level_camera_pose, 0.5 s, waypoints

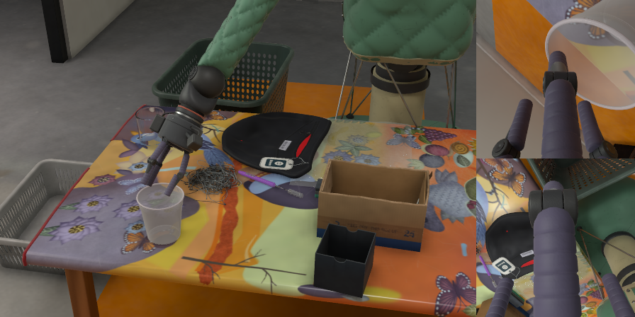R -25 547 1869, 0 100 0, 20 0 98, 102. L -189 769 1190, -46 72 -52, 48 69 54, 53. Camera 911, -1 51 86, 100 2 0
R494637717500600500520500598102 L453692547454572448548569554053

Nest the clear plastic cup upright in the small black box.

L451699546454572448548569554081
